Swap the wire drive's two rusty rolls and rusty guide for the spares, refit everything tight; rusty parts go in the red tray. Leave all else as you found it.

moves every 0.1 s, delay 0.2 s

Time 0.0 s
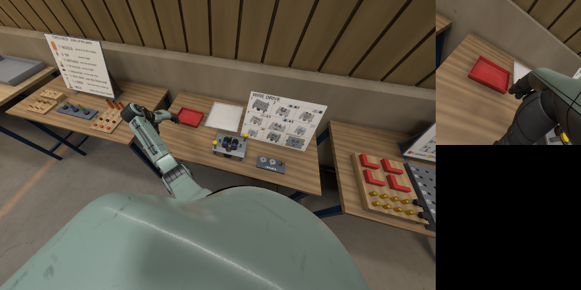C557 R424669393500600500554500584115t519487648i527625649m505626650r484626645e463638301 E532557

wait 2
Ri501500500m501500500r500488501
Ri502500500m502500500r500451492
Ri503500500m502500500r502430465
Rm502500500r503442438
Rr503474446
hold
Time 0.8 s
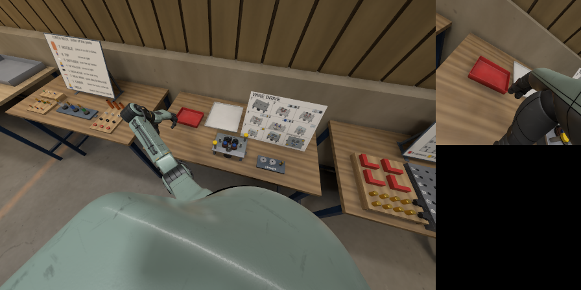C557 R424669393500600500554500584115t519487648i530625649m507626650r484561623e463638301 E532557

Rr500500492
Ri500499500
R507500500t500504501i500494501m500496500r500500499
R517500499500501500500t500507501i500491501m500493500
R533500498500503500500t500510501i500489500m500490500
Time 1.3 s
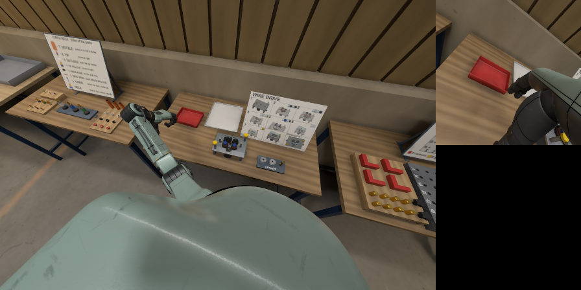C557 R424669393500600500554500584115t519487647i530624649m508626650r486548580e463638301 E532557

R548499498500504500500t500510500i500490500m500490500
R558499498500505500500t500510500i500490500m500489500
R565499498500506500500t500510500i500490500m500489500
R567500497499506500500t500510500i500489500m500489500
R568500497499505499500t500511500i500489500m500490500
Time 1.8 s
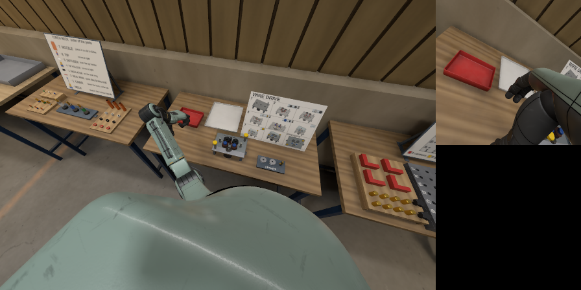C557 R448669392499600501559500581086t520502649i530607650m508610650r486548580e474645298 E532557

R568500497500505499500t500511500i500489500m500490500
R568500495500506499500t500510500i500490500m500489500
R567499492500506499500t500510500i500490500m500489500
R566499490500506499500t500509500i500495500m500489500
R566500487500506499500t500510500i500494500m500495500
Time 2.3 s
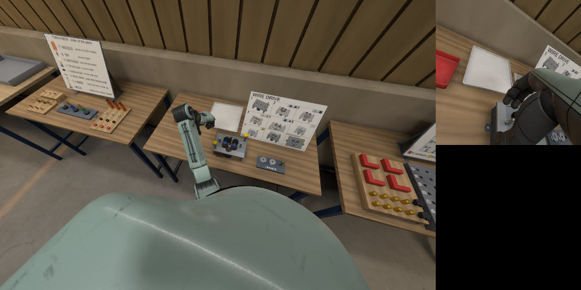C557 R486669390499600500567500574053t520519649i530589650m508592650r486548580e491653293 E532557

R566500484500506499500t500508500m500495500
R565499481499506499500t500503500m500496500
R564499478499506499500i500498500m500499500
R563499476500506499500t500507499i500495499m500496499r500500498
R563499475500506499500t500501500i500499500m500499500r501500500
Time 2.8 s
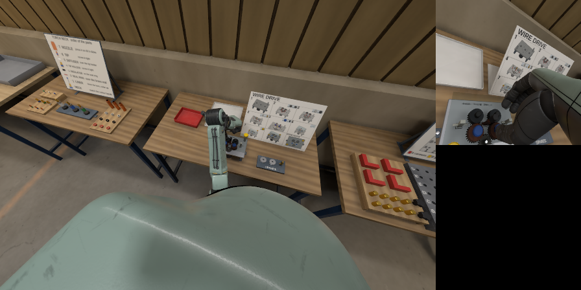C557 R522668381499600500575501566033t520530649i530582650m508582650r486548580e505658286 E532557

R562499473500505499500
R561500471500505499500t500498500r500500501
R559499467500506499500
R557499464500506499500
R555499462500506499500
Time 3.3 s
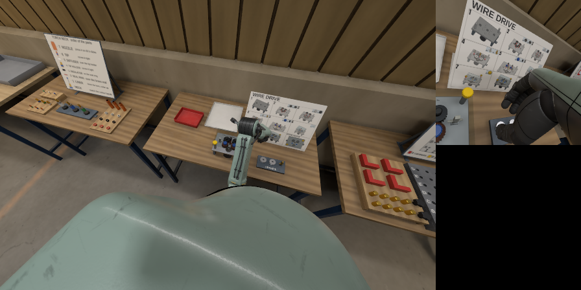C557 R556668365499600500581500558030t520531649i530580650m508581650r487548580e515661277 E532557

R554499460499506499500
R553499457499506500500
R551499455500506500500
R548499453500506499500
R545499450499506499500
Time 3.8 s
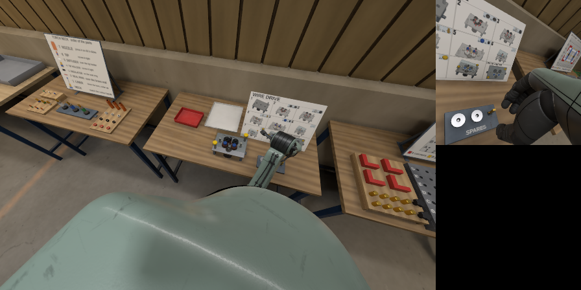C557 R586667343499600500587501549030t520531648i530580650m508581650r487548580e523662269 E532557

R542500448499506499500
R539500446499506499500
R537499444499506499500
R535498442499506499500
R532499445500505499500
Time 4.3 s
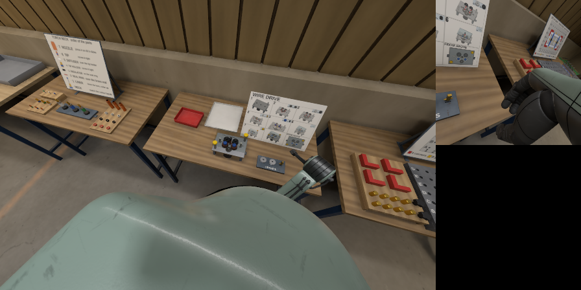C557 R610667314499600500592501539030t520531648i530580650m508581650r487548580e528663261 E532557

R529499450500505499500
R523499460499504500500
R516500472499503500500
R509500485
R503499495
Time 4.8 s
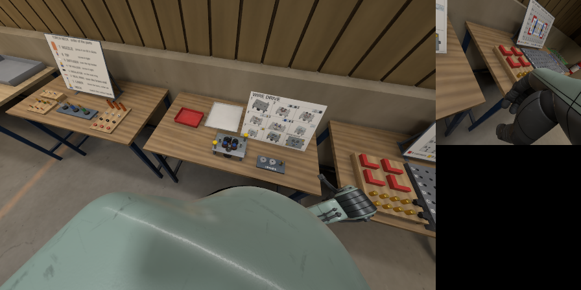C557 R625666287499600501595500531030t520531648i530580650m508581650r487548580e533662255 E532557

hold
R500500501
hold
B500500502
B502500508
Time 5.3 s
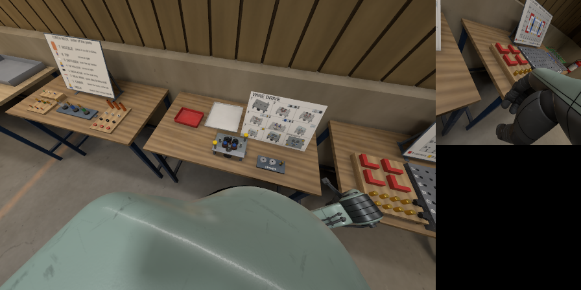C557 R627667285500600500595500530030t520531648i530580650m508581650r487548580e534662254 E532557

B503500517
B505500525
B506500532
R499500501 B508500539
B509500546
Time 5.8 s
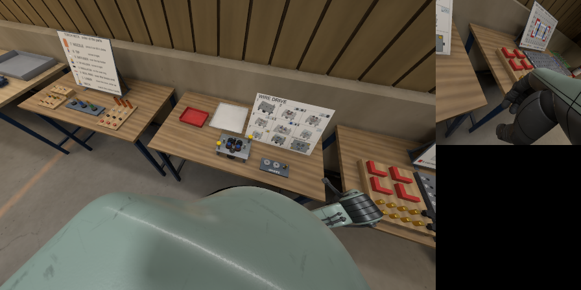C557 R627666285500600500595500530030t520531648i530580650m508581650r487548580e534662253 E532557

B510500552
R500500501 B511501556
R500500501 B512501560
B512501563
B512501565
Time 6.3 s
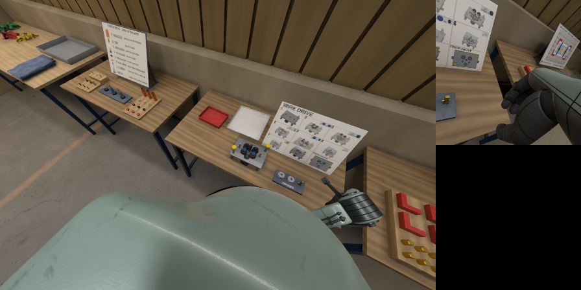C557 R627667285500600500595500530030t520531648i530580650m508581650r487548580e534662252 E532557

B513501566
B513501565
B512501564
B512501563
B512501560
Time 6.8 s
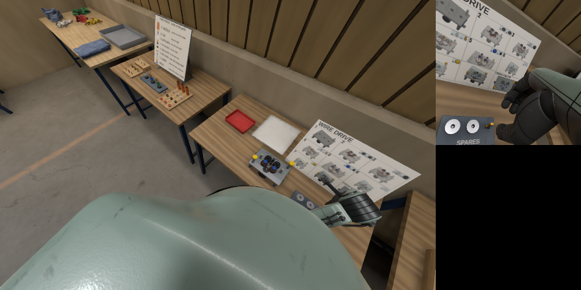C557 R627667285500600500595500530030t520531648i530580650m508581650r487548580e534662252 E532557

B511501555
B510501550
B509501544
B507501537
B506500531
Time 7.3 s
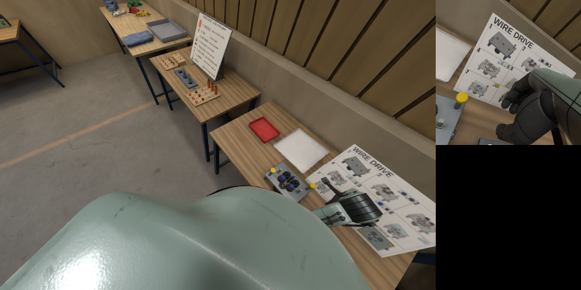C557 R627667285500600500595500530030t520531648i530580650m508581650r487548580e534662253 E532557

B504500524
R500500499 B503500516
R500500498 B501500508
hold
hold
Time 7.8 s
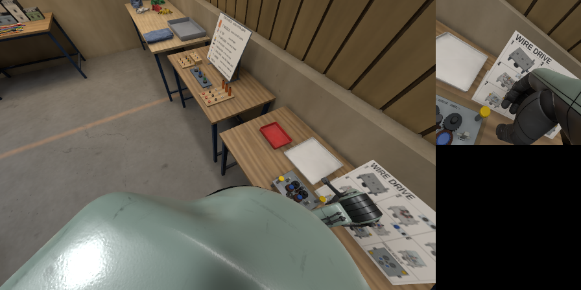C557 R627667285500600500595500530030t520531648i530580650m508581650r487548580e534662253 E532557

hold
hold
hold
E489500
E465499
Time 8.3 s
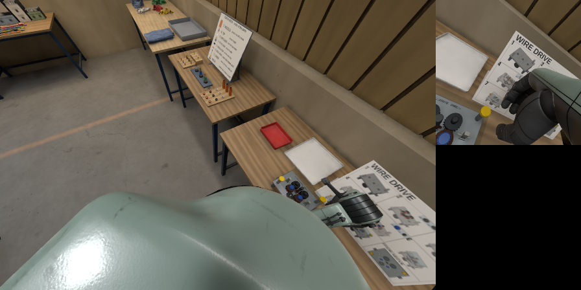C557 R627667285500600500595500530030t520531648i530580650m508581650r487548580e534662254 E532557

E432498
E400498
E376497
E364497
E365497
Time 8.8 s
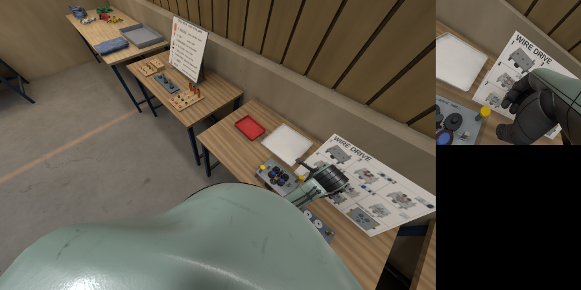C557 R606667320500600500581500558030t520531648i530580650m508581650r487548580e527662263 E515557

E380497
E407498
E443499
hold
hold
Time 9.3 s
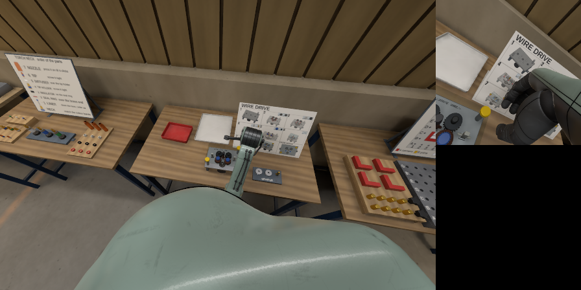C556 R534667367500600500530500595030t520531648i530580650m508581650r487548580e506662273 E477556

hold
hold
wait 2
R497501505500506500500
R494502511500512500500
R491508516500517499500
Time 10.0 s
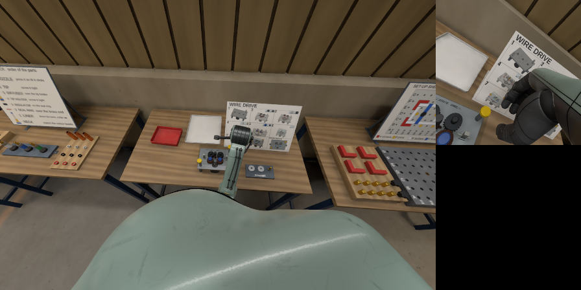C556 R526667368500600500524500597030t520531648i530580650m508581650r487548580e504662273 E474556

R490515517500520499500
R492516513500518500500
R495513508500513500500
R498507504501507499500
R499502501
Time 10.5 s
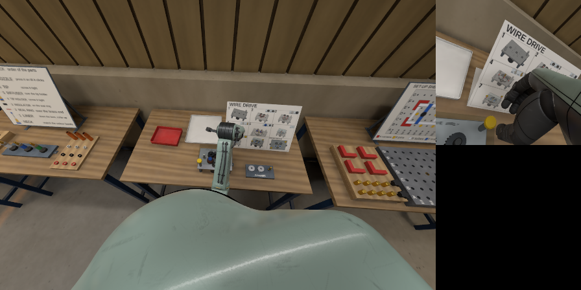C556 R522673376500600499554501584030t520531648i530580650m508581650r487548580e499661277 E474556

R499500500500500500500
R500500500
R500502500
R500509499
R500516499
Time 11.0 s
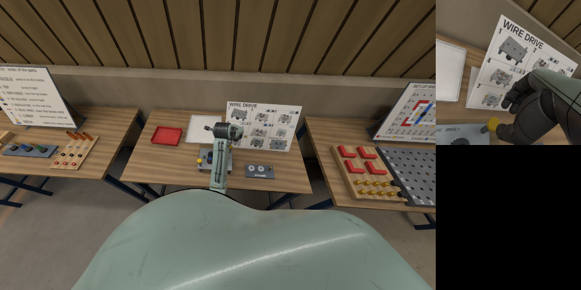C556 R521674377500600500558500582030t520531648i530580650m508581650r487548580e499661277 E474556

R500521499
R500522500
R500519500
R500514500
R500508500
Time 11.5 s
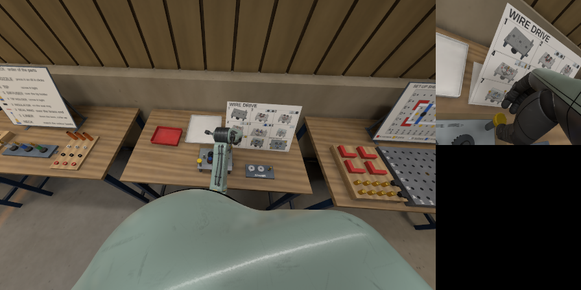C556 R521683377500600500557500582030t520531648i530580650m508581650r487548580e499663273 E474556

hold
hold
hold
hold
R498499492
R495499486
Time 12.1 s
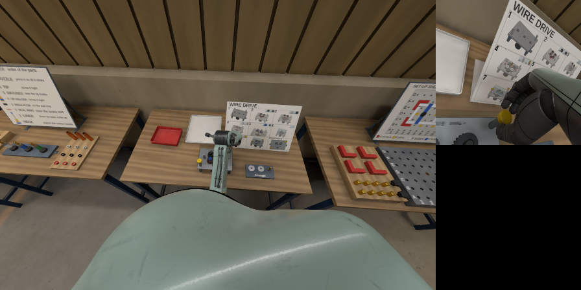C556 R521687377500600500557500582030t520531648i530580650m508581650r487548580e498663271 E474556

R492499492
R489500501i500495499
R485500504i500491498m501496499
R484500505i499492498m501493498
R497501517m501489497
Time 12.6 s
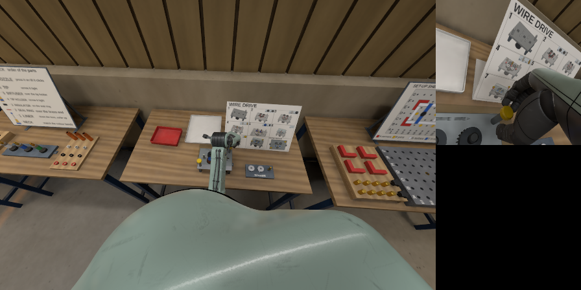C556 R518686375501600500558499582035t520531648i531584651m507587651r487548580e497664268 E474556

R513501527i500501500m500486496
R517500516m500492498
R514501498m500500501
R513500490t498502500i500501501m500503501
R514500489t494503500
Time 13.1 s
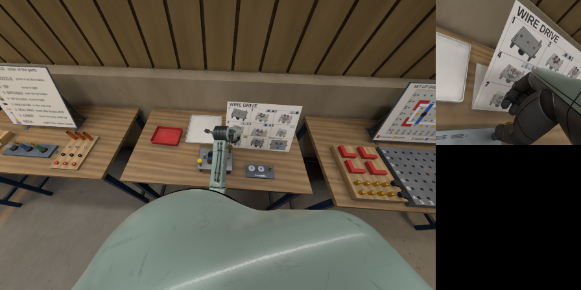C556 R520686382500600500557500582030t523529649i531580649m509577648r487548580e499662276 E474556

R517501492t490505499m500502500
R518501493t489509499
R503501483t491513498
R484500473t497511498
R480500483t502501499
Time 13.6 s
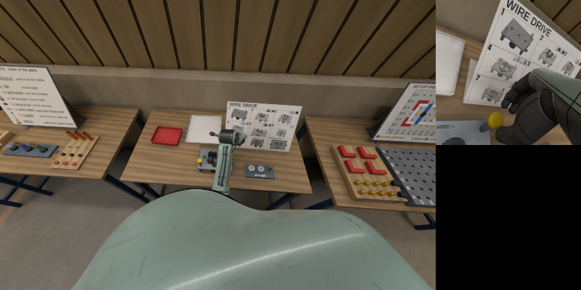C556 R526686377500600500558500582031t517530649i531581650m509580650r487548580e500663273 E474556

R485500501t504497500
R485502509t504496501i500489498
R484502510i500486497
R482501506i499486497m500499500
R482500505i499489497m500495499
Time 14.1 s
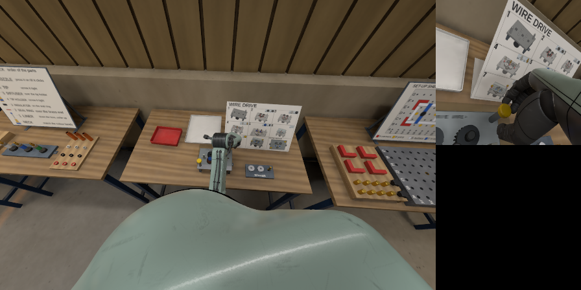C556 R519686374501600500558499581034t519532648i531587651m508584650r487548580e497664267 E474556

R498501516i499495499m500490498
R515502527i500503501m500486497
R519501517i500505502m500491498
R515500498i500505501m500499500
R512500489m500503501
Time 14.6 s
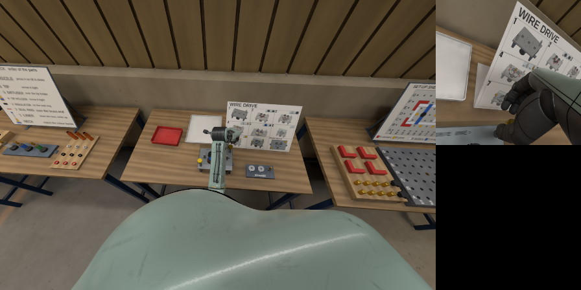C556 R520686383500600500557500582028t520531649i530577649m508579649r487548580e498662275 E474556

R514500489t494503499
R518500492t490505499
R518501493t489509498
R502501483t491513498
R483500473t497511498
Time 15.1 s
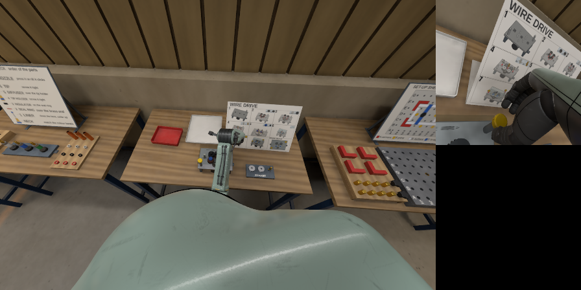C556 R526686379500600500558500582038t520523650i530581650m508580650r487548580e500662274 E474556

R480500483t502501500
R485500501t504497501i500497500
R486501510i501489499
R484501510i500485498
R482501506i500486498
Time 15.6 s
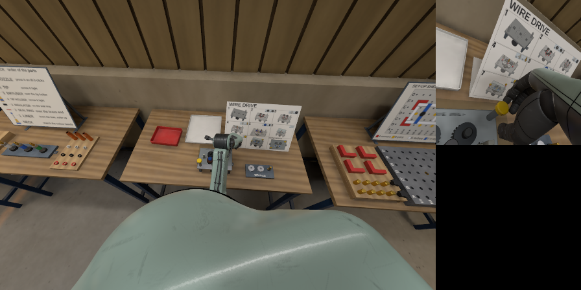C556 R520686373501600501558499581033t518533648i531591651m508581650r487548580e498664267 E474556

R483501505i499489498
R498501516i499496499m501490498
R514502527i500503501m500486497
R519500517i500505501
R515500498i500505501m500500499
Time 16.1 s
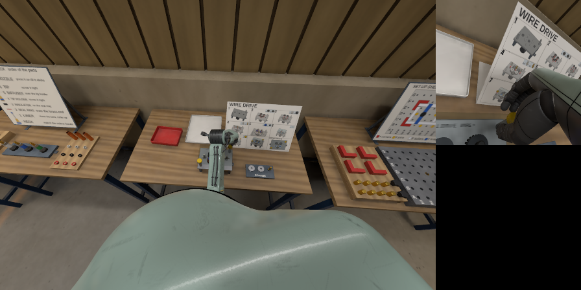C556 R517686380501600500557500582027t519532649i530575649m509582650r487548580e498663272 E474556

R513500489m500503500
R514500489t494503499i500501500m500503501
R517500492t490505499
R518501494t490509498
R503501483t492512498
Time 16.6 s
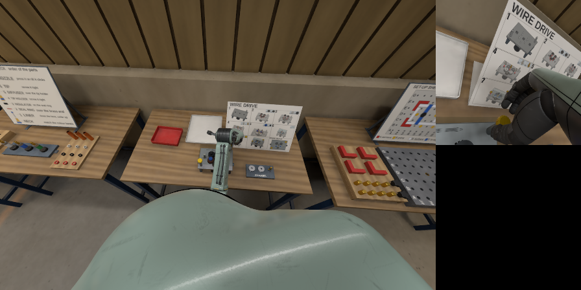C556 R524686379500600500558500582037t525524650i530581650m508581650r487548580e500662274 E474556

R483500473t497511498
R479499483t502501500
R485499501t504498501
R486501510t504496501i500488498
R484501510i500485498
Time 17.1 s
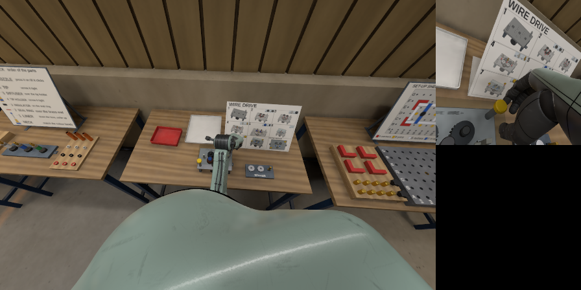C556 R522686372501600501558499581032t517535648i531592652m508581650r487548580e498664266 E474556

R482500506i499486497
R483500505i499489498
R498500516i499495499m500489497
R514500527i500503501m500486496
R519499517i500506501m500491497
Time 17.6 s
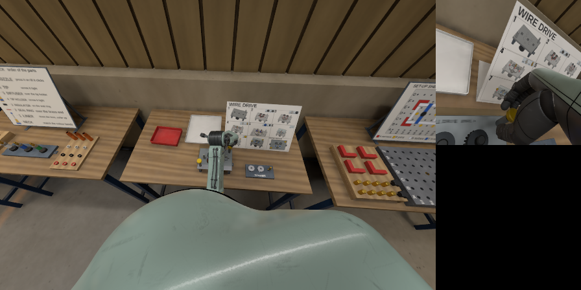C556 R515686377501600500558500582031t519532649i530575649m508589652r487548580e497663270 E474556

R515500499m500499500
R513500489m500503501
R514500489t494504499
R517501492t489505499
R518501493t488509498
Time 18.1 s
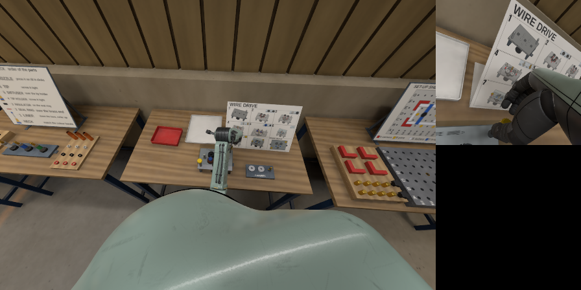C556 R523686380500600500557500582034t528527650i530580650m508579649r487548580e500662275 E474556

R503500483t491513497
R483500473t497510498
R479500483t502501500
R485500501t504497501
R486501510t504496501i500489498
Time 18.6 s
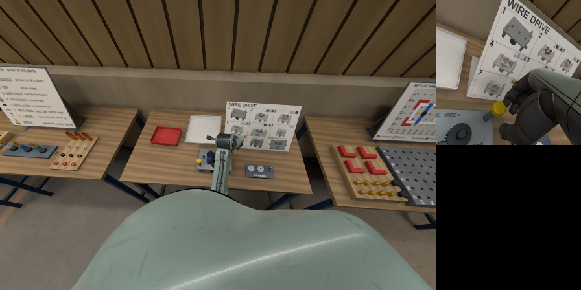C556 R522686371500600501558499582030t515536647i530588651m508580650r487548580e498664266 E474556

R484501510i500485498
R482501506i500486498
R482500503i500489498
R493501507m501490498
R506502511i500503501m500485497
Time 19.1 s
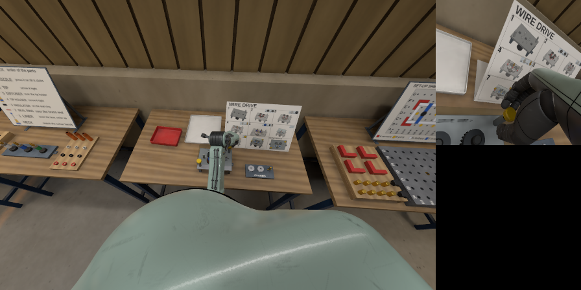C556 R516686375501600500558499582033t519532648i531577649m508591652r487548580e496663269 E474556

R514502506i500506501m500486496
R515500497m499491497
R510500493
R505500495m499498499
Rm500499500
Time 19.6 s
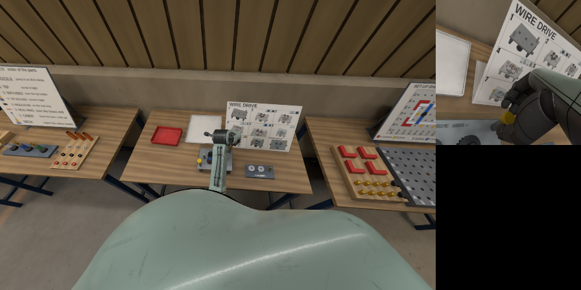C556 R520686377500600500557500582027t519532648i531580650m508576648r487548580e498663271 E474556

Rm500501501
Rm500502501
Rm500503501
R500499499m500504501
R498499492
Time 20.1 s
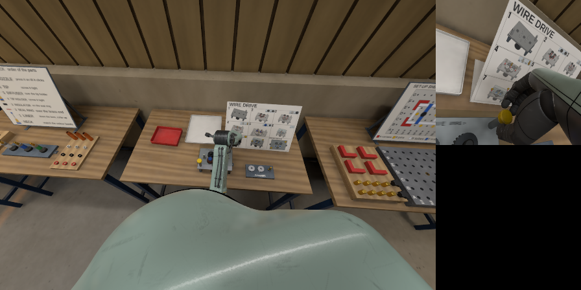C556 R521686377500600500557500582028t519532648i531581650m508577649r487548580e498663271 E474556

R495499487
R492500493
R489500501
R485501503i499492499
R484501505i499492499m501494498
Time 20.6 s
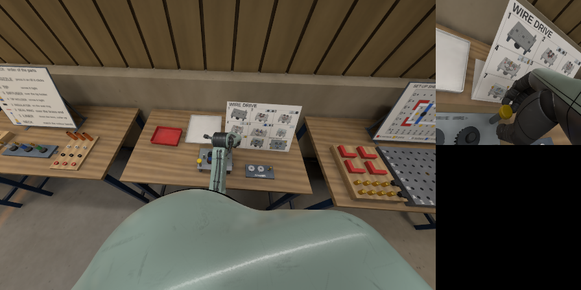C556 R519686374501600501558499582034t519532648i532586651m508584651r487548580e497664268 E474556

R497501518m501489497
R512502527i500501500m501486496
R517500516m500493498
R515500498m500501500
R513499489m500503501
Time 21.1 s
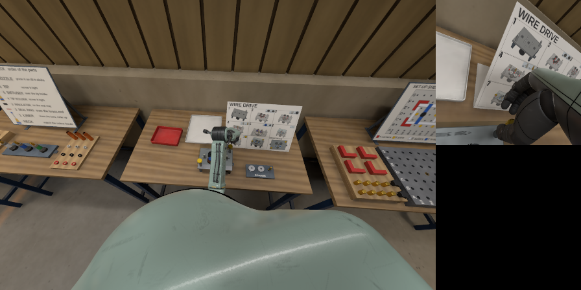C556 R520686383500600500557500582028t519531649i531579650m508578648r487548580e498662275 E474556

R514500489t494504499
R517500492t490506499
R518500494t490509499m500501501
R503501483t492513498
R484501473t497511498
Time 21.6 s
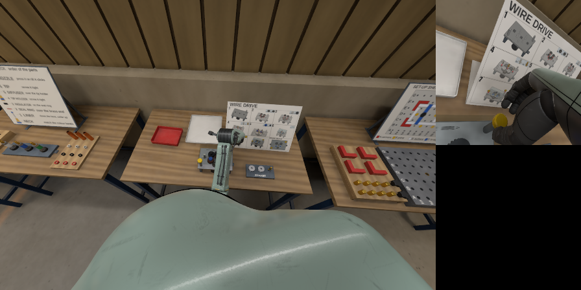C556 R526686379500600500558500582037t520524650i531580650m508580649r487548580e500662274 E474556

R480500483t502501500
R486499501t504497501
R492501512t504496501i500489499
R497501514i500486498
R500500510i499488498
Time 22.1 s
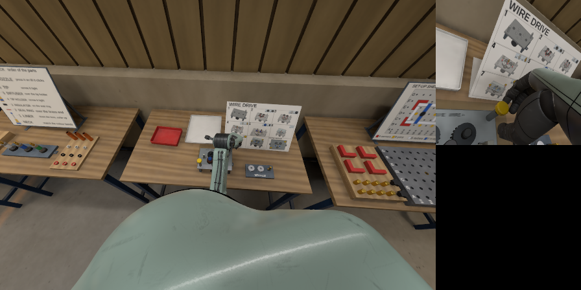C556 R521686373501600500558499581033t518533649i531590651m508581650r487548580e498664267 E474556

R501499505500502500500
R502500502500515500500i499500500
R501500501500530500500i500502500
R500500500500537500500i500503500
R499500500500539500500
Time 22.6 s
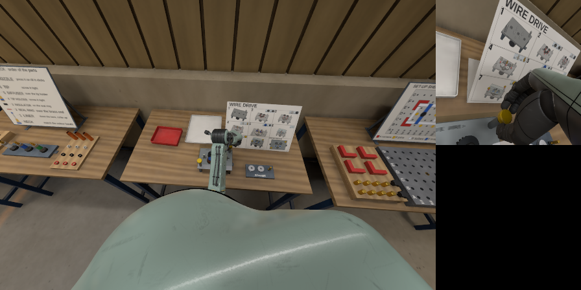C556 R521686377500600500575500566028t519532649i530578649m508581650r487548580e497662275 E474556

R499500500500541500500i500502501
R500499500499542499500
R500499500499531499500
R499499501499514500500
hold
